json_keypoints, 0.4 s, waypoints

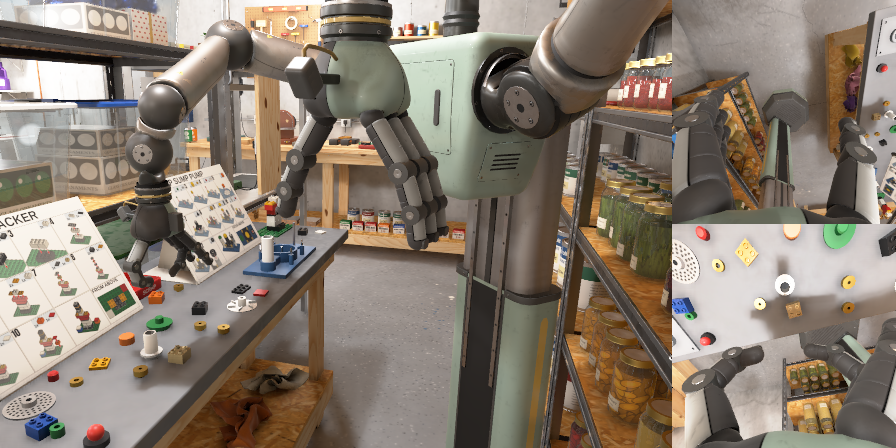R 589 -124 170, -1 1 -100, -78 -62 0, 41, tips 0 -31 129, 23 103 129, 0 29 130, -23 103 129. L 464 388 398, 0 -1 -100, 54 -84 0, 126, tips 0 76 145, 23 -74 147, 0 -74 147, -23 -74 147. Base. Camera 667 785 502, -41 -88 -25, -91 42 1
{"right": {"points": [590.6, -125.0, 289.5, 613.5, -105.1, 169.4, 565.4, -143.4, 169.6], "thumb": [0.0, -30.6, 129.1], "index": [23.0, 102.5, 129.1], "middle": [0.0, 28.6, 130.4], "ring": [-23.0, 102.5, 129.2]}, "left": {"points": [464.3, 388.3, 517.5, 503.7, 326.2, 397.8, 424.5, 448.9, 397.2], "thumb": [0.0, 75.7, 144.9], "index": [23.0, -74.0, 146.6], "middle": [0.0, -74.0, 146.6], "ring": [-23.0, -74.0, 146.5]}, "base": [0.0, 0.0, 0.000]}

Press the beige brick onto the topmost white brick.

{"right": {"points": [565.8, -135.4, 163.7, 585.3, -112.2, 43.6, 547.1, -160.3, 43.8], "thumb": [0.0, -30.5, 129.2], "index": [23.0, 102.6, 129.0], "middle": [0.0, 28.7, 130.4], "ring": [-23.0, 102.1, 129.7]}, "left": {"points": [464.6, 389.0, 517.0, 503.9, 326.7, 397.4, 424.7, 449.5, 396.7]}, "base": [0.0, 0.1, 0.001]}
